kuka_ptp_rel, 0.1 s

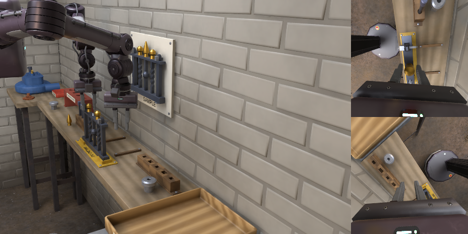R joints 114 66 -128 109 -72 4 61, 431 -341 1039, 0 1 -100, -94 35 1, 26. L joints 97 16 -110 110 -71 0 93, 372 18 1012, 0 1 -100, 100 0 0, 36. Torso joints 864. Base. Camera 159 -1477 1458, 37 88 -31, 93 -38 3

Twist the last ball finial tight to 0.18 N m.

R: PTP_REL {A1 1.02, A2 0.28, A3 0.32, A4 0.35, A5 -1.13, A6 0.57, A7 0.06}
L: PTP_REL {A1 1.01, A2 0.08, A3 0.47, A4 0.50, A5 -0.43, A6 1.08, A7 11.83}
SET_torso({t1 -7.7})
